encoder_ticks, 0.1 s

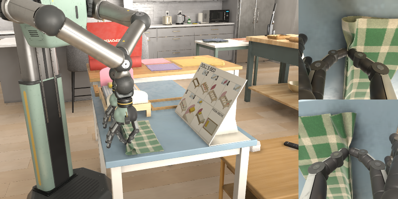R joints 84 23 -122 76 -55 2 -77, 566 -184 37, 1 0 -100, -74 -67 0, 0, tips 0 -8 145, 23 78 145, 0 8 148, -23 78 145. L joints 78 2 -116 86 -63 -10 36, 432 -32 35, 1 0 -100, 75 66 1, 0, tips 0 8 145, 23 -77 145, 0 -8 147, -23 -77 145. Torso joints 785. Base. Camera 1149 -1034 534, -47 83 -31, 88 48 -3
3006,2314,654,2918,1427,2071,1176,0,0,-8,145,23,78,145,0,8,148,-23,78,145,2941,2066,729,3028,1329,1931,2462,0,0,8,145,23,-77,145,0,-8,147,-23,-77,145,785,0,0,2048

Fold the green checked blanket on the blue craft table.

3003,2317,653,2921,1430,2068,1175,0,0,19,129,23,78,145,0,-34,117,-23,78,145,2937,2063,728,3026,1332,1926,2463,0,0,-18,129,23,-77,145,0,32,118,-23,-78,145,785,0,0,2048
